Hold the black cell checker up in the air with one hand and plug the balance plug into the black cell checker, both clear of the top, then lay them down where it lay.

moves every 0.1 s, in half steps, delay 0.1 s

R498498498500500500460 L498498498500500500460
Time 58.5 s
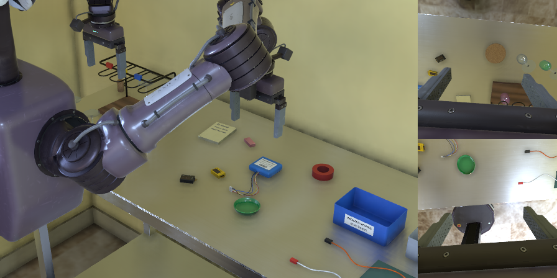C530 R525689593500600500574500433110e510615519 L432689670500600500426500567110e363614643

R497508506504498497460 L505510495500512498460e510496497
R496524518509498493460e500500500 L515528492501532496460e512494498
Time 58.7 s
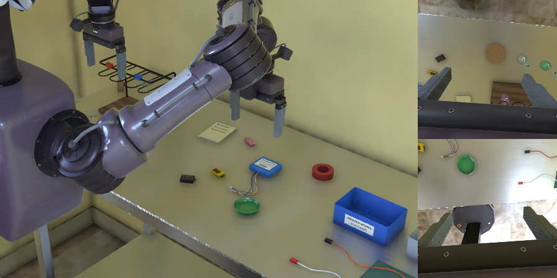C530 R525690593501600501575500434106e510615519 L433690669501600500428500569106e363614642

R496538532515496490460e504506499 L524544487501550494460e514504502
R494548544522494487460e515524496 L530556484503566490460e512520514
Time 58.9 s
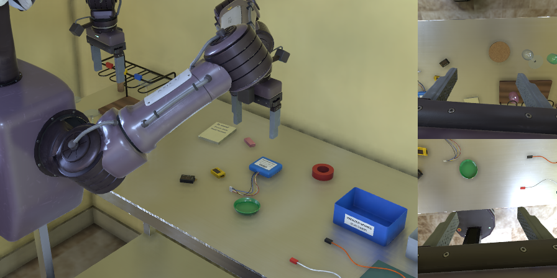C530 R525694597505600507576501435077e510615519 L435695668503600500442502582077e364614642

R491556549526496485460e525540493 L534562484504574488468
R491554551530498486460e525542495 L536562485504576488500e514532518
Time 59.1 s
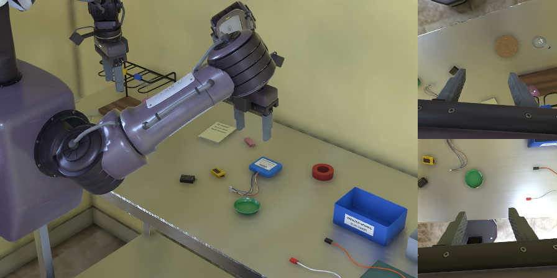C530 R524700602510598516577502436050e513619518 L439702667507600500468502595052e364617644

R491554551532500490500e521540495 L534560484506576489500e513544524
R489552551531504492500 L534558484508576487500e509554525
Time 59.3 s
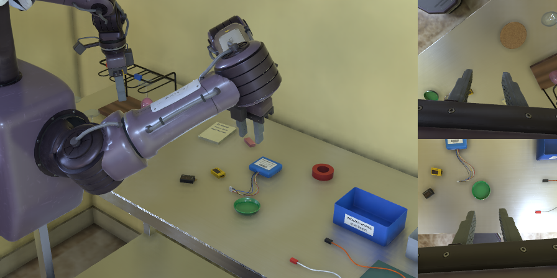C530 R523707608514595527577507437024e515623517 L443709665510599499496501600045e365621647

R489554549533508494500 L532556484508574485500e509548521
R489554549535510497500e524564499 L530554484510574485500
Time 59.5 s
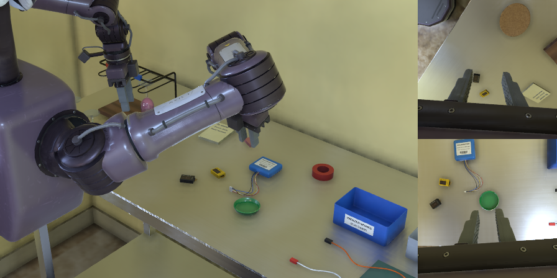C530 R522713614517591537576512436024e517627516 L447716664515599498525498597045e366627649

R489554549534514501500e524580499 L532552486512574485500e512536514
R492554545534520505500e518574504 L532552486514574486500e512540514
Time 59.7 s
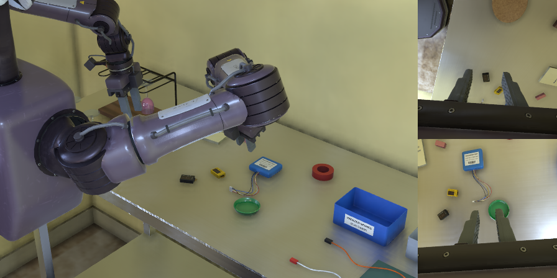C530 R521719620519586547572520434024e520636516 L451722662520598497551492586045e366630650

R494554546533526509500e510564513 L532550486514574484500e513530510
R492554545531530512500e508574517 L530548486517574482500e511534510
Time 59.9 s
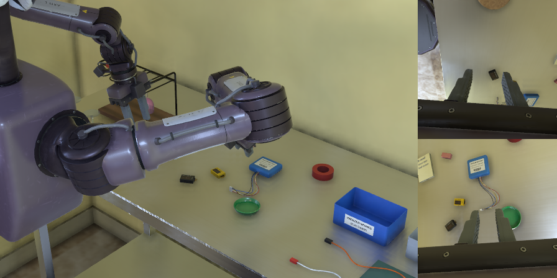C530 R521725625521580555565531430024e521642517 L455727661525597496572484568045e367633651

R490554541526534516500e506586519 L528544488517574482500e507534509
R493552535522538519500e499588520 L526542489519572482500e513528506
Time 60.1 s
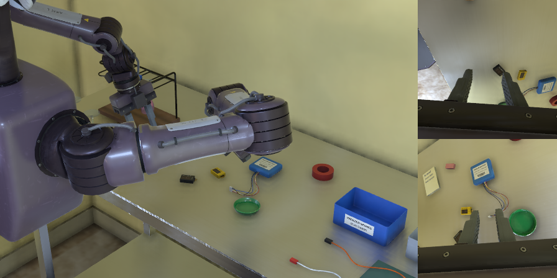C530 R520731630524576560554541426024e522651519 L458733660530595494587476544045e368637652

R494548531517540522500e493584525 L526542487521572481500e509534507
R495544525511540524500e486580528 L528540488523570479500
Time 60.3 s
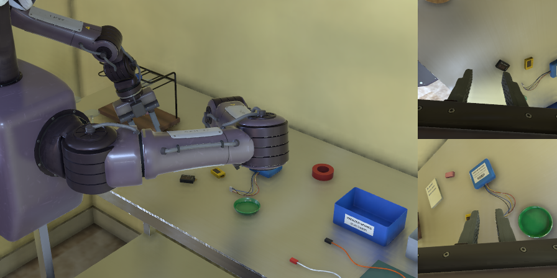C530 R519737634527574561538550422024e521660521 L461738659535594493593467517045e369640653

R493540521505540525500e480580532 L526536489525570477500e512530504
R494536517500540526500e470598530 L524534489529570478500e505534505
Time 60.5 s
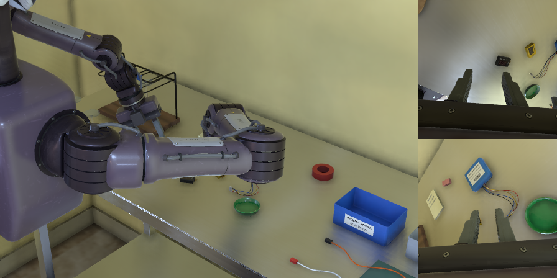C530 R519741636529576558521555419024e519669524 L464742658540591491590459488045e369643653

R494534511495540525500e455610532 L524532489529568478500
R495534507488540527500e442606541 L524530489531566476500e506534503
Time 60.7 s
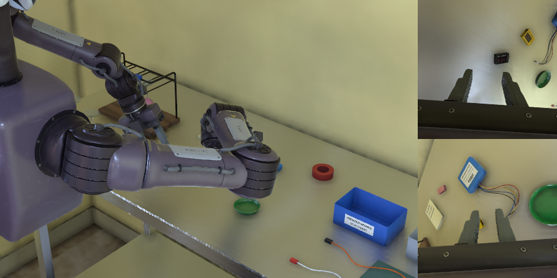C530 R518745638530580552503554416024e515681527 L467746657545589490580455461045e370646654

R497530506486538526500e433590551 L523528491534566474500e504534503
R496528501482536526500e429568561 L519528493535564477500e504534503
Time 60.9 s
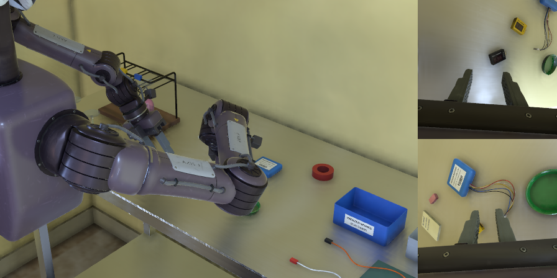C530 R518749639528586544484549414024e508691532 L470749656551585489563454437045e370650654

R494524499480534528500e430540571 L521522491538562475500e506530501
R494524499476532527500e435510580 L519520493540560473500e504532501
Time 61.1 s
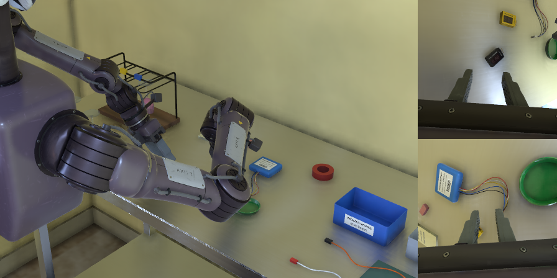C530 R518752639523591533468539414024e500696539 L472752655556582488542460418045e370653654

R494520497474530527500e446478588 L519518493542560473500e502532500
R493516495472528527500e454452589 L517516492544558474500e502534498
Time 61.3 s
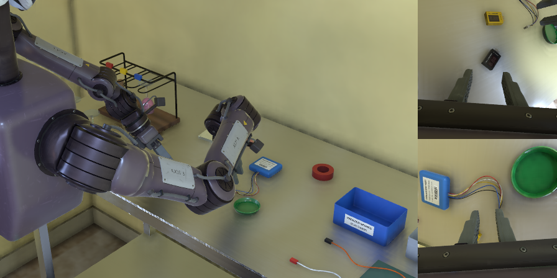C530 R517755639516596521455527415024e494695548 L474754655561578487518471406045e369656654

R491512493472522525500e463440578 L515512494539550477500e502528498
R491510491477516519500e474440559 L511506495533538480500
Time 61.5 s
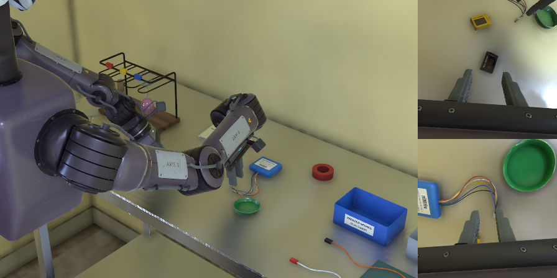C530 R516757639508599510446513417024e490689556 L476756654565574486497485401045e369659654

R495504489484512514500e484450540 L507504493524528485500
R495500489489508509500e490462527 L505502495517518490500
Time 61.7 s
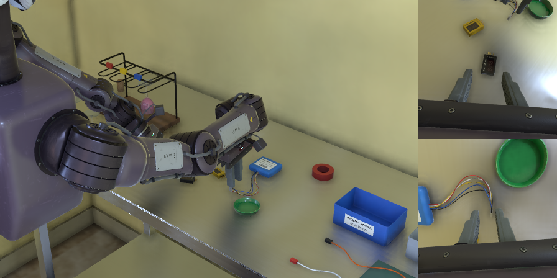C530 R516758639502600503441504419024e488684560 L477757654568572486485495401045e369660654

R497500492493504505500 L503500496511510495500e502514498
R499498494
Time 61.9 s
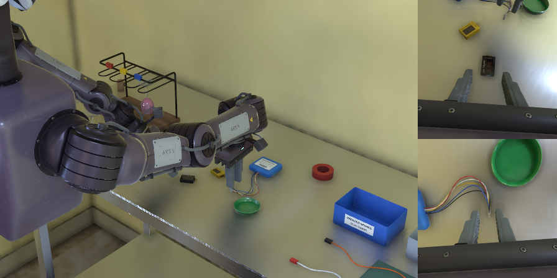C530 R515758638500600500440500420024e487681562 L478757654569571486481500402045e369661654

hold
L501498496
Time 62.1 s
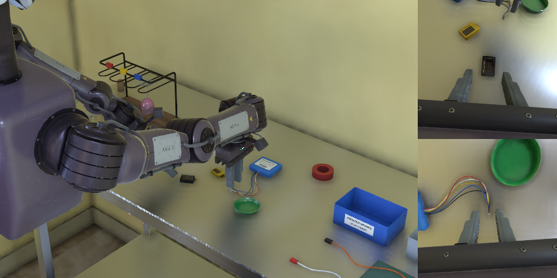C530 R515758638500600500440500420024e487680563 L477757654569571486480500402045e369661654

hold
hold
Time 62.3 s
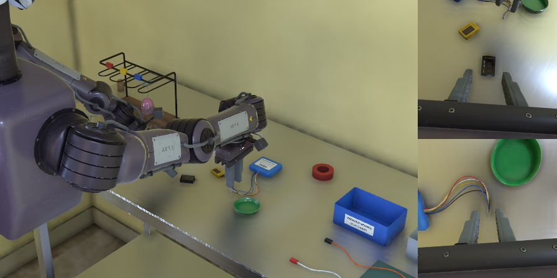C530 R515758638500600500440500420024e487680563 L477757654569571486481500402045e369661654

hold
L499496496
L499496494
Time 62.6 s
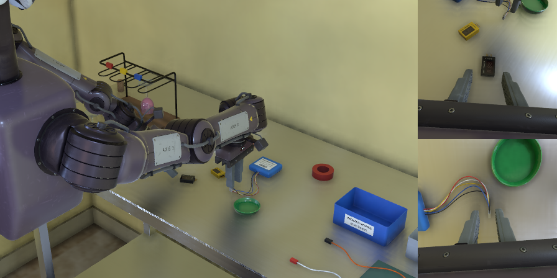C530 R516758638500600500440500420024e487680562 L478757654569571486481500402045e369661654

hold
hold
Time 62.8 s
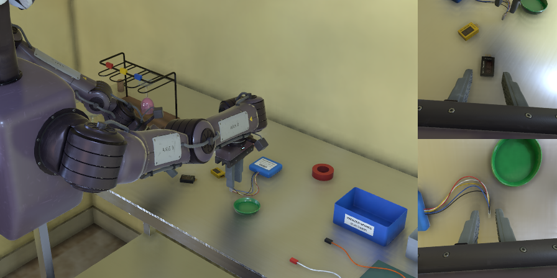C530 R516758638500600500440500420024e487680562 L477757653569571486481500402045e369661654

R497498492500502500500 L503500496
R497510490500506500500e499518494 L513510496
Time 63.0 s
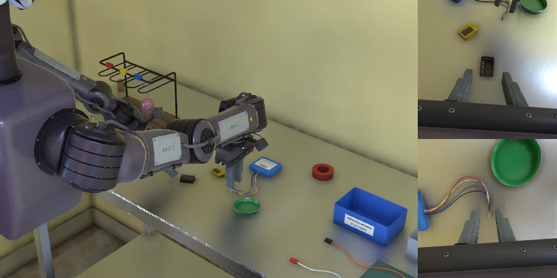C530 R515758638500600500439500420024e487681562 L478757653569571486481500402045e369661654

R498520488502510500500e497530490 L521520493
R500524488e495526491 L523522493
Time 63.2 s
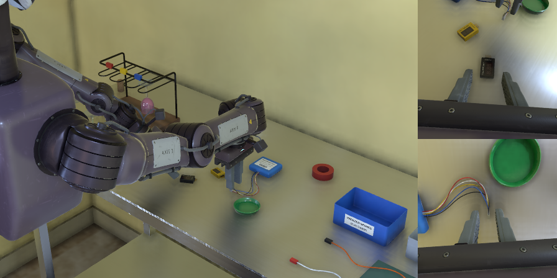C530 R515761637500600500436500423024e487685561 L480759653569571486480500402045e371663654

R499518492e495514495 L521518495
R497514494500502500500e494508499 L515512494
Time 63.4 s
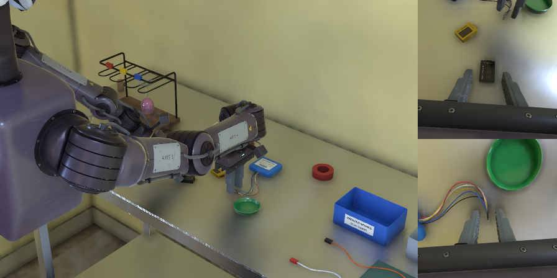C530 R516763637500600500436500423024e487687560 L482761653569571486481500402045e374665653

R497510494e496504501 L509508493
L504504497
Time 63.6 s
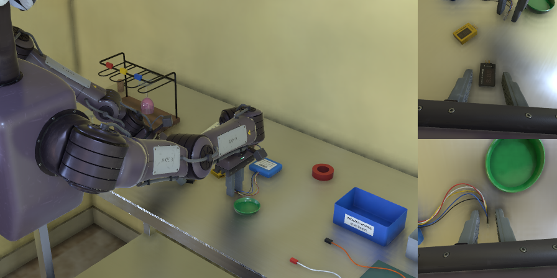C530 R516764637500600500435500424024e486688560 L484763652569571486481500402045e376666653

hold
hold
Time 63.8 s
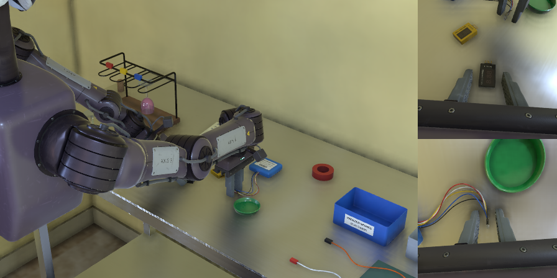C530 R516764637500600500435500424024e486688560 L484763652569571486481500402045e376666653

R497500496
hold
L500500498
L500502498
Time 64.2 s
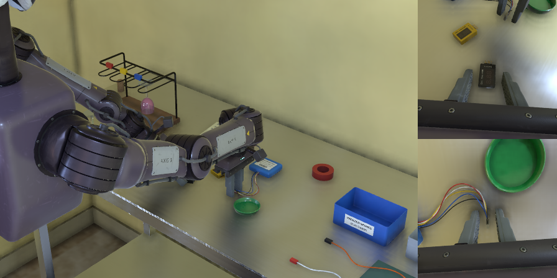C530 R516764637500600500435500424024e486688560 L484763652569571486481500402045e376666653

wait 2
R497500494500500500476 L500502498500500500460
L500502498500500500460
L500502498500500500460
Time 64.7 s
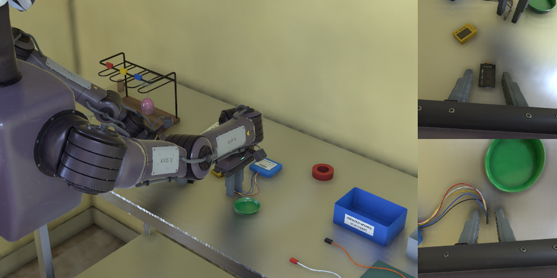C530 R516764637500600500435500424024e486688560 L484763652569571486481500402045e376666653

hold
L500502498500500500460
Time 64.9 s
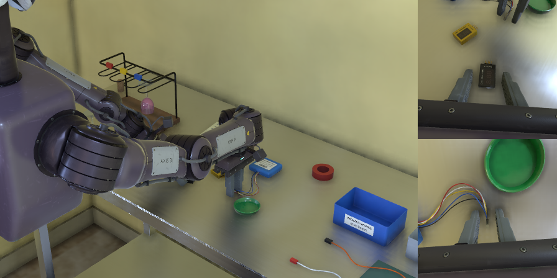C530 R515764637500600500435500424013e486688560 L484763652570570486481500402035e376666653

L501502496500500500472
hold
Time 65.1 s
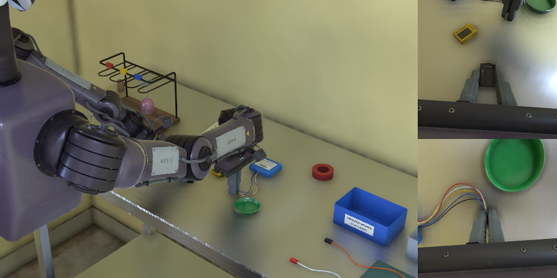C530 R515764637500600500435500424004e486688560 L484763652570570486481500402024e376666653

hold
R499494496 L501492496502500502500
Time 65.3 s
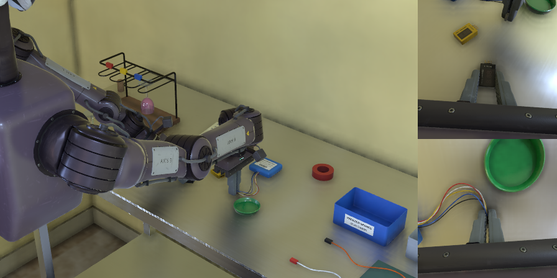C530 R515764637500600500435500424003e486688560 L484763652570570486481500402024e376666653

R499484496 L503476494506500503500
R496472499502494500500 L503464494518502502500
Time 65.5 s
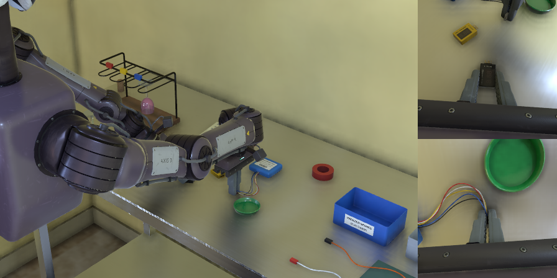C530 R516763637500600500435500424003e486688560 L484761652569571488481502402024e375664653

R492466501505488505500 L501466494536502503500
R490468503505482507500 L501472496546502504500e512484500
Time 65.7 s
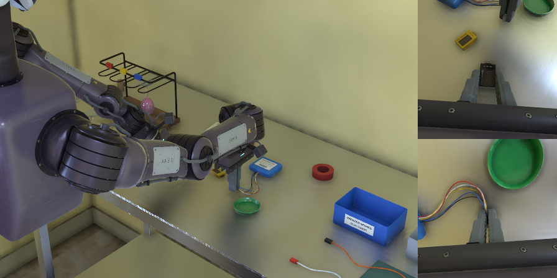C530 R515760638499600501439500421003e487688560 L484757652568573496480514403024e375661653

R489472507507478509500 L503476494550502505500e516488498
R489476509507476509500 L505480495550502505500e529486496
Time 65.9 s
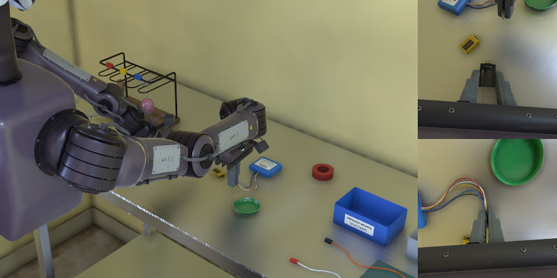C530 R514757639495600504446500416003e487685561 L484755652567574509479531407024e376659653

R487480508507476509500 L507480493550502507500e535488495
R486480512509478509500 L505480493550502507500e542488491
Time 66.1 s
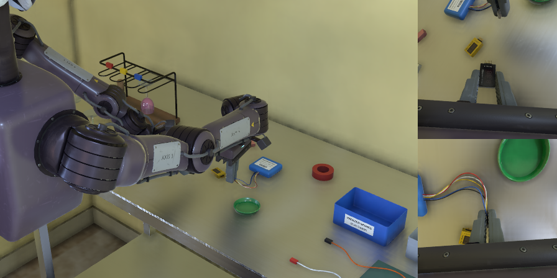C530 R513755641492599505454501411003e488683562 L485753651566572523477548415024e379657653

R485484510509478509500e499482510 L505482491550502505500
R483486510507476509500e497488508 L505482491550500505500
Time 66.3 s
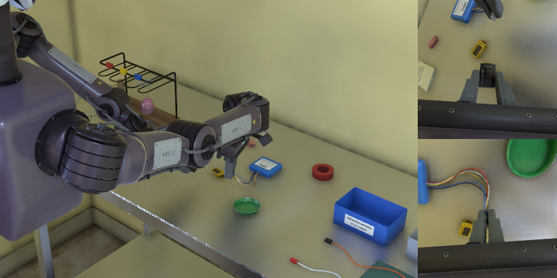C530 R512754643487599508461502408003e488681562 L486751651565568535475562426024e384656652

R482484512507476509500e495488507 L507482491550500505500
R483486510507476509500e495490507 L508486489550502505500
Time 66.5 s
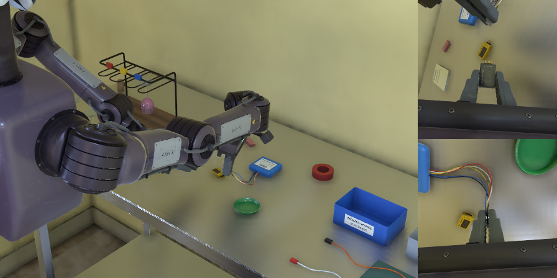C530 R510752645483598509470503405003e487680563 L487749650563561547474575439024e390655650

R483488510507476509500e493490509 L507484491550502505500
R481490507509478509500e495492507 L507486491550500505500
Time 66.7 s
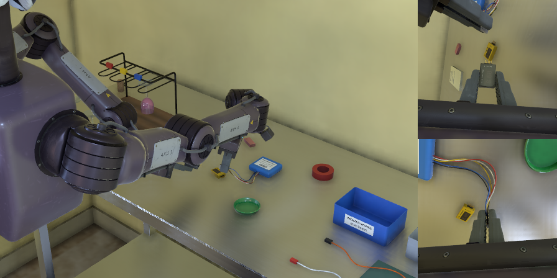C530 R508751647479597509479505402003e486680564 L488747649563552557472584454024e396656647

R479490505509478507500e497492504 L507486491550502505500
R481490506507476507500e493492507 L507488493550502505500
